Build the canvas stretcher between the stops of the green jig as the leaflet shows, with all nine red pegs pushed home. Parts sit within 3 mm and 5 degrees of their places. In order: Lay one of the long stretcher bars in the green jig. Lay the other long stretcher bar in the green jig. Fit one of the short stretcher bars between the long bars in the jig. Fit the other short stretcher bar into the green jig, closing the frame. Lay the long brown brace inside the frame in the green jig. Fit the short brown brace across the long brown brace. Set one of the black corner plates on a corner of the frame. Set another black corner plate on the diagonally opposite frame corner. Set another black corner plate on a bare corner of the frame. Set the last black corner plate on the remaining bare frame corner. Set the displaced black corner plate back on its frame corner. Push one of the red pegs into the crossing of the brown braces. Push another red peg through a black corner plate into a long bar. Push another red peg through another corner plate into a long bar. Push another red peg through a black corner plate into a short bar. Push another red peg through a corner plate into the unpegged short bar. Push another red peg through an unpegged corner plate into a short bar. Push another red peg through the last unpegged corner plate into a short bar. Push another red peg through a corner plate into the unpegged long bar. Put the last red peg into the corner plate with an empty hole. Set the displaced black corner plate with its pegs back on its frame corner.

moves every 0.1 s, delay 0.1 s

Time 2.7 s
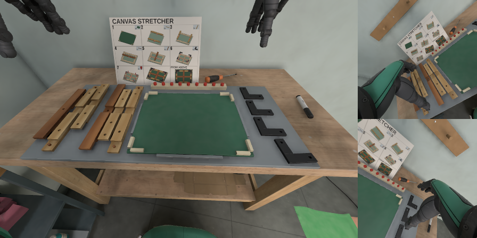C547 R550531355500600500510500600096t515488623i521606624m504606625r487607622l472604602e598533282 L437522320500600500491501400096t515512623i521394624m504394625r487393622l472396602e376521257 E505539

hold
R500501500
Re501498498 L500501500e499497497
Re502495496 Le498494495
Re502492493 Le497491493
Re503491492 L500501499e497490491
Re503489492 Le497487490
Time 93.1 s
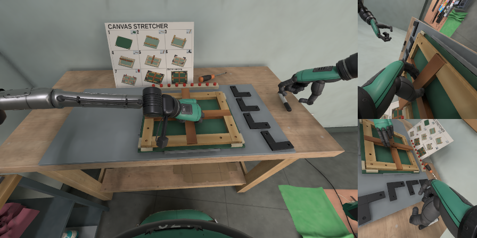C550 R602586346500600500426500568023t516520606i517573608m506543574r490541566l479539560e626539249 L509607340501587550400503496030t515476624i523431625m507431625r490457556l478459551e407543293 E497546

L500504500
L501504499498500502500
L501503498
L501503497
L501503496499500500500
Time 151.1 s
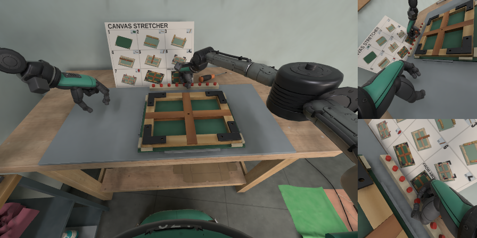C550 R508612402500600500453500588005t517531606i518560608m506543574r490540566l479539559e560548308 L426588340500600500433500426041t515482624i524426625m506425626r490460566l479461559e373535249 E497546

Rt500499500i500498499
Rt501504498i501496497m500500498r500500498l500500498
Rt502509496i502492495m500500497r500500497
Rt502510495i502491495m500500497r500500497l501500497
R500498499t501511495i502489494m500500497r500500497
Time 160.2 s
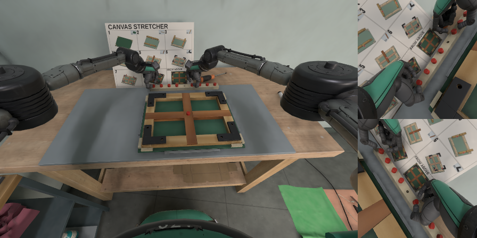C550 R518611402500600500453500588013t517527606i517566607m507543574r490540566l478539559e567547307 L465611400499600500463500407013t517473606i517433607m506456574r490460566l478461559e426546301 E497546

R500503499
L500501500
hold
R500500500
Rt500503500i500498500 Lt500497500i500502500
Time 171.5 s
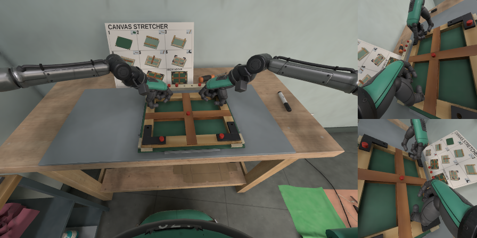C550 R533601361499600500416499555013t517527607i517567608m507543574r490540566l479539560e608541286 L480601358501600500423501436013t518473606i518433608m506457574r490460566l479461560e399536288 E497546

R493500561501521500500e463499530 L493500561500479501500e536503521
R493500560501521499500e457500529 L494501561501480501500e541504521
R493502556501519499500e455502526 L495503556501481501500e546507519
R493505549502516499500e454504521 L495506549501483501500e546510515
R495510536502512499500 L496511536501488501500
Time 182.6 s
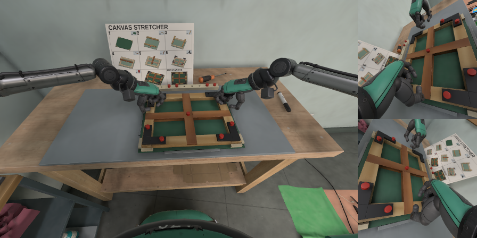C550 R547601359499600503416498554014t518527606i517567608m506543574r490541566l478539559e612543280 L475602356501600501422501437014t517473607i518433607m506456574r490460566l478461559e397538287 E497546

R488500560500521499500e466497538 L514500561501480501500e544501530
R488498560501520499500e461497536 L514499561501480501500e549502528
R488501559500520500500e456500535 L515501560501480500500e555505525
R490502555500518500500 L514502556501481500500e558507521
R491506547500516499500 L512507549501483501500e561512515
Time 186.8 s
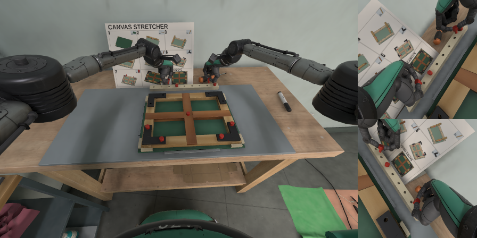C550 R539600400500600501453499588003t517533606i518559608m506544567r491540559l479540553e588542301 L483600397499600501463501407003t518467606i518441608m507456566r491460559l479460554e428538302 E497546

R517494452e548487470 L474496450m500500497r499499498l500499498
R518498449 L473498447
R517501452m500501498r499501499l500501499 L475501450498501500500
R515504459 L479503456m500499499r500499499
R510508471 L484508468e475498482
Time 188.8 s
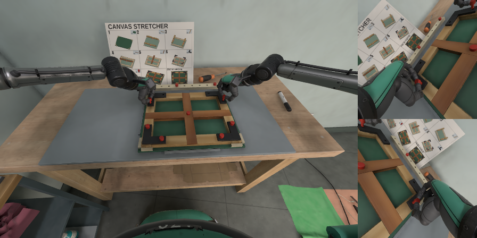C550 R550604369501600504453497588004t517533606i518559608m506545563r490543556l478542551e613540280 L467604365500600503463503407004t518467606i518441608m507455563r490457556l478458551e396533286 E497546

R500505500 L500505500
R500505500 L500505499
R500505500 L499506499
R500505500 L500505500
R500504500 L500505500
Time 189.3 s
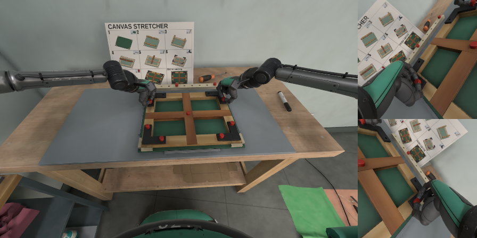C550 R550607369501600504453497588004t517533606i518559608m506545563r490543556l478542551e612541280 L467607365500600503463503407004t518467606i518441608m507455563r490457556l478458551e397535286 E497546

R500504499 L500504500
hold
hold
R500500500
Rt501509496i502489494 Lt500491496i502511495
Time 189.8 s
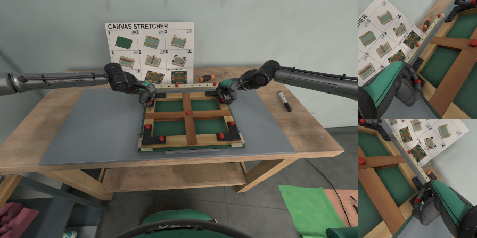C550 R550608369501600504453497588004t517533606i518559608m506545563r490543556l478542551e612541280 L467608365500600503463503407004t518467606i518441608m507455563r490457556l478458551e397535286 E497546

Rt501504498i501495497 Lt500496498i501505498
Rt500499500i500501500 Lt500501500i500499500
hold
Rt500498500i500502500 Lt500502500i500498500
Rt500497500i500502500 Lt500503500i500498500
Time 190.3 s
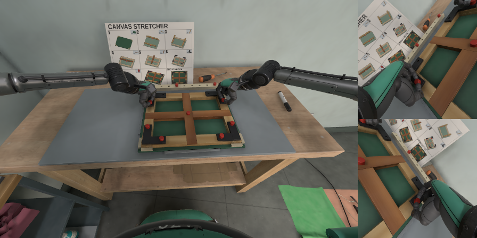C550 R550608369501600504453497588006t518532606i518560609m506545563r490543556l478542551e612541280 L467608365500600503463503407006t518468606i518440608m507455563r490457556l478458551e397535286 E497546

Rt500496500i500504499 Lt500505502i499496500
Rt499495500i499506499m500499505r500498503l500498504 Lt500505500i499494499m500501505r500502504l500501504
Rt499498500m500500506r500496505l500499503 Lt499502500m500501506l500501503
Rt500499500m500500507r500499505l501498506 Lm500499507r500502507l501502506
Rm500500506r500499503l501499504 Lm500500506r500501504l500500503
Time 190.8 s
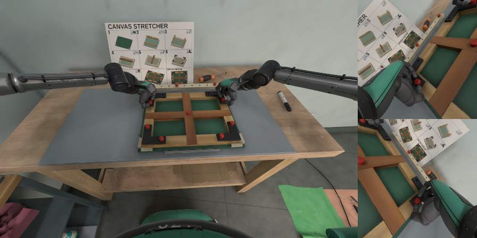C550 R550608369501600504453497588014t517527606i517567607m507544569r490540560l478540555e612541280 L467608365500600503463503407014t517473607i517433607m507456568r490459560l478460554e397535286 E497546

R500496500m500499505r500500502l500500503e500495500 L500496500m500500505r500500504l500500503
R500491500r500500502l500500502 L500491500m500501504r500500502l500500502
R499484508r500500502 L507484508r500500502
R499481518r500500502 L516481519r500500502
R498485533499500500500r500500502l501500501 L527485534l501500501e533495523
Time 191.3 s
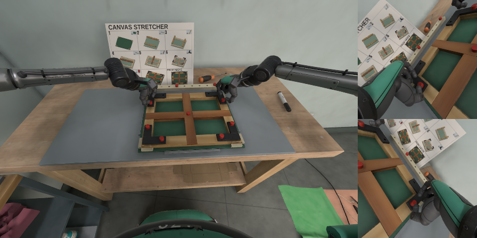C550 R550602372501600504453497588013t517527606i517567608m506543574r490541564l478539559e611539283 L470603369500600503463503407013t517473607i517433607m507457574r490459565l478460558e400534289 E497546

R497493546r500500502 L535493546499500501500r500501501e549500529
R497499552499500501500 L539499551e560508530
R497499553499500501500 L540500551l500501501e567513526
R497504542 L535502544500500500500
R497506531 L527503534
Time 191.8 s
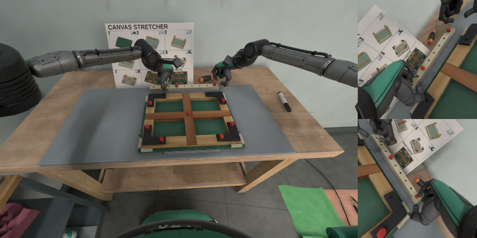C550 R548601396500600500452499588013t517527606i517567608m506543574r490541565l479539559e592542298 L489601393499600500463500407013t517473607i517433607m507457574r490460566l479461559e431538302 E497546

R499509523500501500500 L521507526
R500512515 L514512518
R500516507501500500500 L508518511
R500511502 L502514505
hold
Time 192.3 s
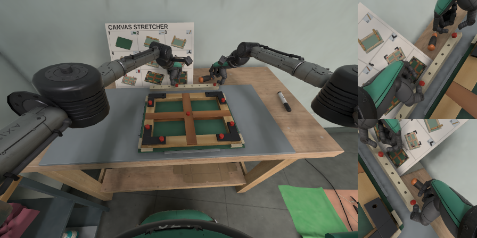C550 R548608404499600500453499588013t517527606i517567608m506543574r490541565l479539559e582547303 L495608401500600500463500407013t517473607i517433607m507457574r490460566l478461560e454547302 E497546

L499500500
hold
hold
hold
hold
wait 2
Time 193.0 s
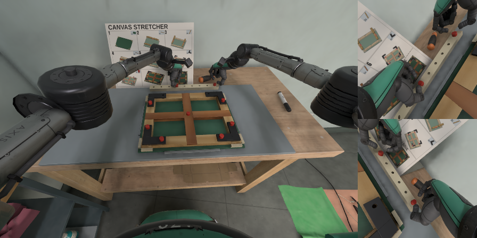C550 R548607404500600501453499588013t517527606i517567608m506543574r490541565l479539559e582547303 L495608401499600501463500407013t517473607i517433607m507457574r490460566l478461560e454547302 E497546

hold
hold
R500499500
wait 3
R499503500 L500503499500500499500
R499506500 L501506499
R499508499 L500508499
R500508499 L500507500
R500508500 L500507500
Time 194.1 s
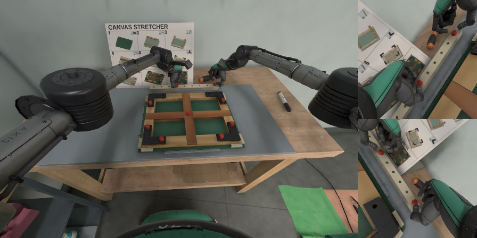C550 R548610404500600501453499588013t517527606i517567608m506543574r490541565l479539559e582548303 L495611401500600501463501407013t517473607i517433607m507457574r490460566l478461560e454548302 E497546

R500506500 L501505499
L500503499
L499501500
R500500500
hold
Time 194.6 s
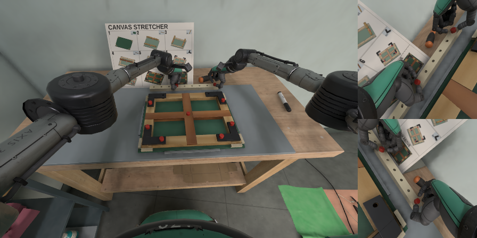C550 R548612404500600501453499588013t517527606i517567608m506543574r490541565l479539559e581549303 L495613401500600501463501407013t517473607i517433607m507457574r490460566l478461560e456549301 E497546

hold
Rt500503500i500497500 Lt500497500i500502501
Rt500505500i500495500 Lt501495500i501504501
Li501505500
Ri501495500 Li500505500
Ri501495500 Lt500499500i500505500
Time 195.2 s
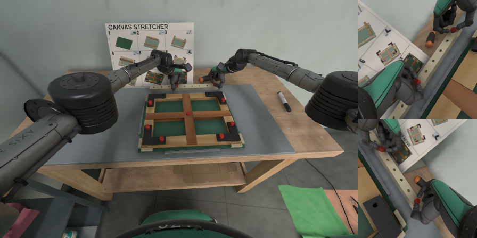C550 R548612404500600501453499588007t517531606i518563608m507543574r490541565l479539559e581549303 L495613401500600501463501407007t518468607i518437608m507457574r490460566l478461560e456549301 E497546

Rt500501500i501495500 Lt500499500i501505500
Ri499500500 Li500501500
Rt500502498i500497498 Lt500498498i500503498m500500499l501500499
Rt501507496i501494496m500500497r500500497l500500497 Lt501494496i501507496m500500497r500500497l501500498
Rt501509495i502490494 Lt501491495i502510494l501500497
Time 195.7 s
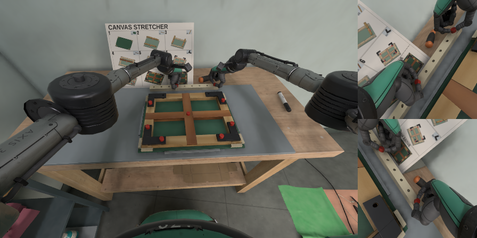C550 R548612404500600501453499588004t517532606i518560607m507543574r490541565l479539559e581549303 L495613401500600501463501407004t518468606i518440608m507457574r490460566l479461559e456549301 E497546

R500498499t501508496i502491495m500500497r500500497 L500498500m500500497r500500497
R500490499t501510496i502489495m500500497r500500497l501501498 L500490500t501490496i502511495m500500497r500500497l501500497
R499480499m500500497l501501498 L500480499m500500497r500500497
R497471495m500500497r500500497l501501498e511482498 L496471494499500500500m500500497r500500497l500500498
R494468488499500500500m500500497r500500497l500500498 L491467488t501490495i502511494m500500497r500500497l500500498
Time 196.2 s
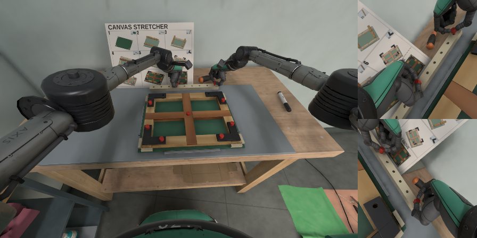C550 R548608404499600501453499588003t518533606i518559608m507543569r490541561l479540555e582547303 L495609401500600501463501407003t518467606i518441608m507456569r490460561l480461555e453547302 E497546

R489475478 L483475478
R483488469i502489494m500500497r500501498l500500498 L477487468m500500497r500499498l500499498
R481496464 L474496463
R481499464 L475500463
R484505468m500501498r499501499l500501499 L478505468m500499498r499499499l500499499
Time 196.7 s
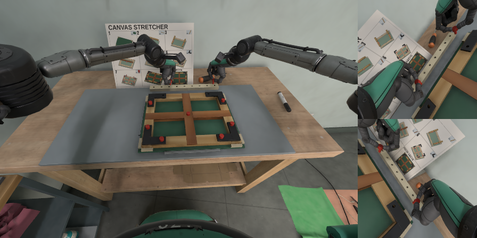C550 R540598390500600501453499588003t518533606i518559608m507543564r491541558l479540552e596539296 L485599387500600501463501407003t518467606i518441608m507456565r491460558l479460552e420536299 E497546

R489511479 L485512478
R494513489e502500499 L492514488
R498508496m500501500r500501499l500501499 L497509496r500499499l500499499
hold
hold
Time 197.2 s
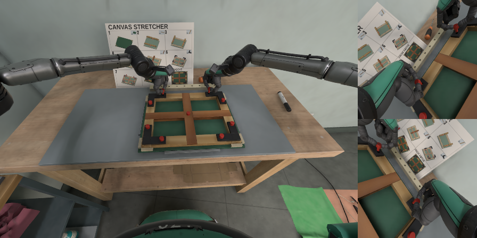C550 R536602381499600500453499588004t518533606i518559608m507545563r490542556l478542551e599539294 L480603379500600500463500407004t518467606i518441608m507455563r490459557l478459551e412537296 E497546

L500499499r500498499
hold
hold
hold
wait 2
R499500500 L500500500501500500500
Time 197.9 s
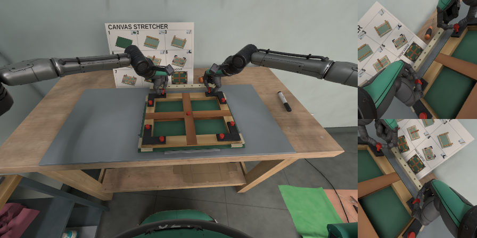C550 R536602381499600500453500588004t518533606i518559608m507545563r490543556l478542551e599539294 L480603379500600500463500407004t518467606i518441608m507455563r490457556l478458551e412537296 E497546

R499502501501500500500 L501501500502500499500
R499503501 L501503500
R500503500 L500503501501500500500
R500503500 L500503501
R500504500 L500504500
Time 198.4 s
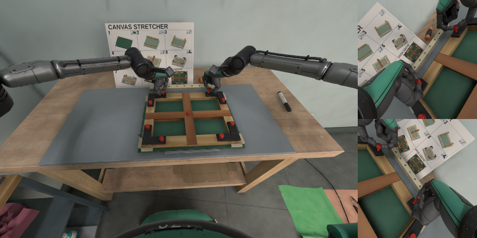C550 R536603382500600501453499588004t518533606i518559608m507545563r490543556l478542551e598539294 L480604379501600502463502407004t518467606i518441608m507455563r490457556l478458551e412538296 E497546

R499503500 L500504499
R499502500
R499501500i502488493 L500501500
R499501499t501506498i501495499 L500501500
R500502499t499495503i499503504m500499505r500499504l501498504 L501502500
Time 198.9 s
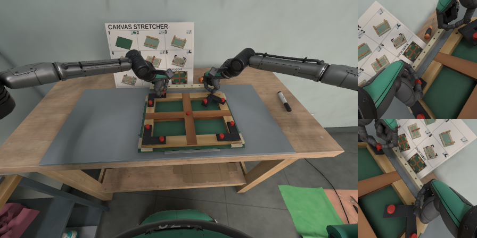C550 R535605382499600501453499588000t518540603i520551604m507545563r490543556l478542551e598540295 L480605379501600502463502407004t518467606i518441608m507455563r490457556l478458551e412539296 E497546

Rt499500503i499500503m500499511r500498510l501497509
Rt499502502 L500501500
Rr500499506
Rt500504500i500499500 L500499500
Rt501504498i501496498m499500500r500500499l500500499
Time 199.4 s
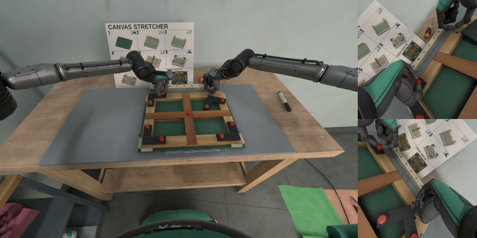C550 R535606382499600501453499588000t517540607i519552608m507544573r490540566l479539560e598540295 L480606379501600502463502407004t518467606i518441608m507455563r490457556l478458551e413539296 E497546

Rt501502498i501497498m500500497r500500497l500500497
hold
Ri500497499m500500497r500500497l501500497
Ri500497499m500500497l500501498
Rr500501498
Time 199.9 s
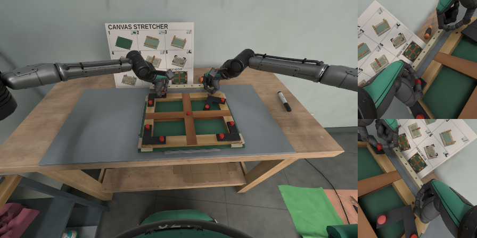C550 R535606382499600501453499588000t518540606i519551608m507544570r490540562l479539556e598540295 L480606379501600502463502407004t518467606i518441608m507455563r490457556l478458551e413539296 E497546

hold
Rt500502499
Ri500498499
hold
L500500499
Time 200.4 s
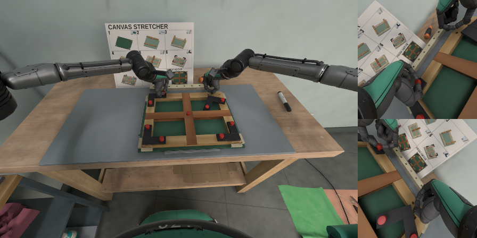C550 R535606382499600501453499588000t517540606i519551608m507544568r490541561l478540555e598540295 L480606379501600502463502407004t518467606i518441608m507455563r490457556l478458551e413539296 E497546

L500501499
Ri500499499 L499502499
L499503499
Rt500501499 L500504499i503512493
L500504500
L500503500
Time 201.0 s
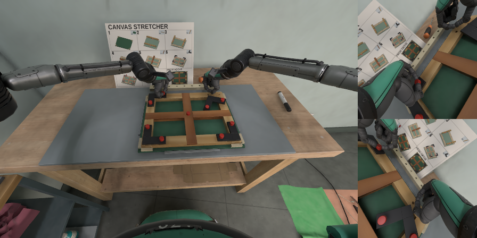C550 R535606382499600501453499588000t517540606i519551608m507544568r490541561l478540555e598540295 L480608379501600502463502407004t518467606i520441608m507455563r490457556l478458551e413540296 E497546

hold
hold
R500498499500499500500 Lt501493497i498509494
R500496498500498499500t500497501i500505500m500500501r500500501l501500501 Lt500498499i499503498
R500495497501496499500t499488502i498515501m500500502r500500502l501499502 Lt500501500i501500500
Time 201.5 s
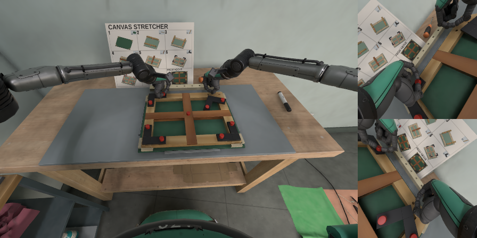C550 R535605382500600501452499588000t517539606i519551607m507544568r490541561l478540555e598540294 L480608379501600502463503407004t517467606i521441608m507455563r490457556l478458551e413540296 E497546

R499496496501495498500t499482501i497521501r500501503l501498503 Lt500502500i502499500
R499497495501494498500t500484501i498518500m500500502r500500502l500499503 Lt500503500i501498500
R499498495501493498500t500490500i499509499m500500504r500500502 L500500500t500503500i500497500
R499498494501492497500t500496499 Lt500506501i499493500m500501503r500501502l500501501
R499498493501492497500t500499499r500499501 Lt500504500i498494500m500501506r500504503l501502505
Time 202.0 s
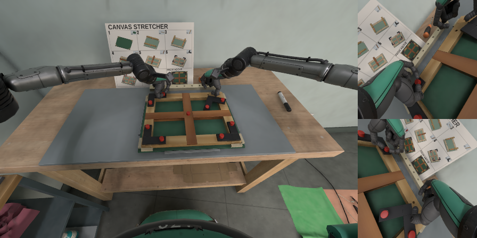C550 R535604379503600503443499582024t517520608i517574608m507544573r490541565l479539559e599539293 L480608379501600502463502407008t517470606i522438609m507455563r490457556l478458551e413540296 E497546

R499498493502491497500r500499501 Lt500502500i497496500r500501505l500501504
R498499492502490496500 L500499500i496499499m500500506r500501504l501502504
R498500492501490496500 L500494500m500500506r500499505l500501504
R499499492501490497500 L500486500r500501505l501501504
R499500492501490497500 L500473500l500499503
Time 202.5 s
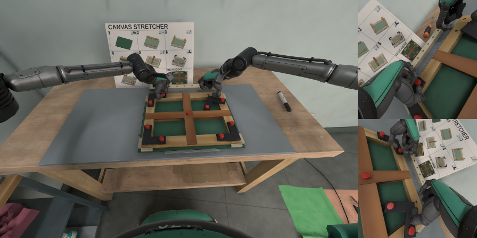C550 R535603376509599507430502571024t517520607i517574607m507544574r490540566l479539559e601539292 L480607379501600502463502407013t517473607i518433608m507457573r490459563l478461557e412539296 E497546

R499500492502490497500 L500462499r500500502l500500502
R499500492502491497500 L499451499r500500501l500500501e495478497
R499500492501491497500e501497499 L498445498e495475496
R499500493501492497500 L487450490499503500500e485480490
R499499494501492497500 L474462481499506500500e472484481
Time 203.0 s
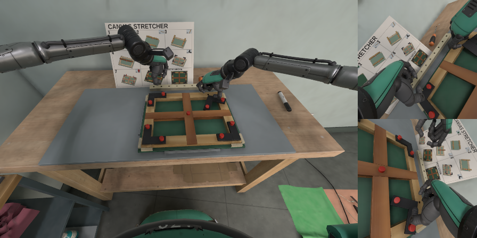C550 R534604372513598512418504558024t517520607i517574607m507544574r490540566l479539559e602539291 L479583378501600503463503407013t517473607i518433608m507457574r490460566l478461560e408529294 E497546

R499501493501493497500 L461480471499509500500
R498500494501493497500 L455492466499510501500
R498502494501494498500 L452500464499511501500
R499501495501494498500 L452501464499511500500
R500502496501495498500 L453501464498511500500
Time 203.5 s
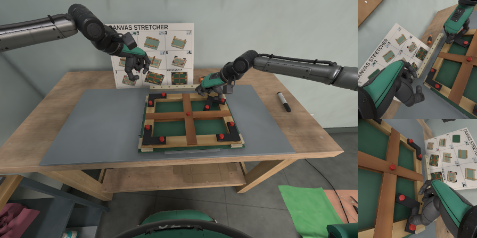C550 R534605369516597516412507547024t517520607i517574607m507544574r490540566l479539559e603539291 L458576362500600502447502415013t517473607i518433608m507457574r490460566l478461560e387530276 E497546

R500502496500495498500 L455502465498511501500
R500502496500496499500 L461507469498510501500
R499502497501496499500 L468513475499508500500
R500504499 L480518485499505500500
R500504499500499499500 L491519494
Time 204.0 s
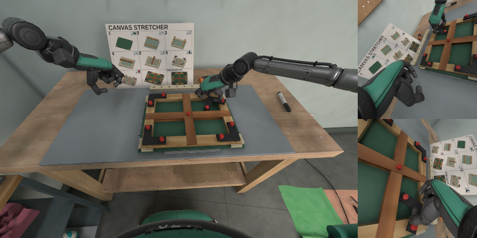C550 R534606368518597518409509540024t517520607i517574607m507544574r490540566l479539559e603540291 L439578348500600501435501424013t517473607i518433608m507457574r490460566l478461560e377534260 E497546

R500503500 L498513498
R500501500
hold
hold
hold
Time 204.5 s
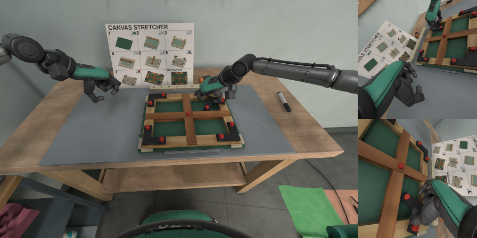C550 R534607367518597518409510539024t517520607i517574607m507544574r490540566l479539559e603540291 L436584346500600500433500425013t517473607i518433608m507457574r490460566l478461560e376535257 E497546

hold
hold
R501504501500499500500
R501507501
R502509501
R502509502500500501500
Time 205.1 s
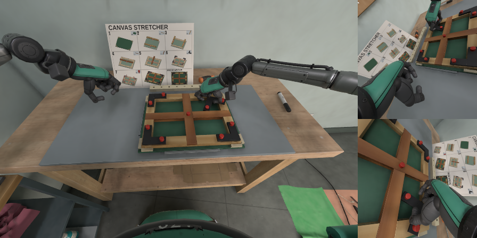C550 R534608368518597518408510539024t517520607i517574607m507544574r490540566l479539559e602541291 L436584346500600500433500425013t517473607i518433608m507457574r490460566l478461560e376535258 E497546

R502509502
R501507501
R501505501
hold
hold
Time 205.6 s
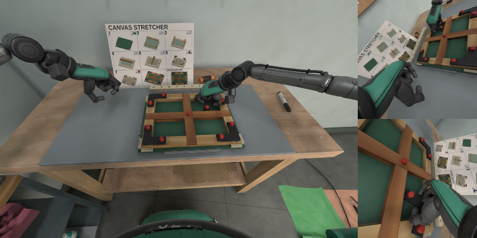C550 R535613368517597518408509539024t517520607i517574607m507544574r490540566l479539559e602543291 L436584346500600500433500425013t517473607i518433608m507457574r490460566l478461560e376535257 E497546

hold
Rt500505500i500495500
hold
Rt500505500i500495500
Ri500495500
Ri500495500
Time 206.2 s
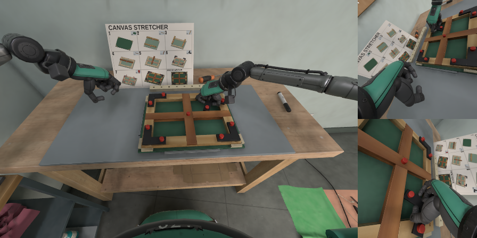C550 R535613368517597518408509539016t517525607i517568608m507544574r490540566l479539559e602543291 L436584346500600500433500425013t517473607i518433608m507457574r490460566l478461560e376535257 E497546

Rt501502500i501495500
Rt500499499i500499499
Rt500503498i500497498m500500498r500500499l500501499
Rt500506497i501495497m500500497r500500497l501500497
Ri501494498m500500497
